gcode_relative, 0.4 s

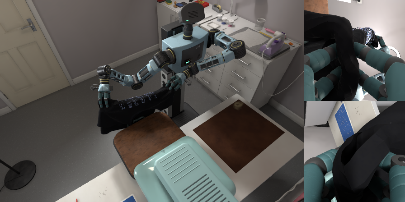R 131 -713 1086, 66 -44 -61, -51 33 -79, 1, tips 18 -5 132, 19 12 132, -19 10 132, -19 -6 132. L 220 -286 1069, 5 -98 -19, 1 -19 98, 1, tips 18 0 128, 19 -16 129, -19 -18 130, -19 0 128. Camera 995 -825 1991, -59 31 -74, 53 85 -7

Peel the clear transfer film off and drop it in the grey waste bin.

T1 G91 G1 X63.2 Y-2.3 Z-3.0 A-1.1 B-1.8 C2.7 S0.0
T2 G91 G1 X51.2 Y-2.0 Z-5.2 A0.0 B0.0 C-0.3 S0.0
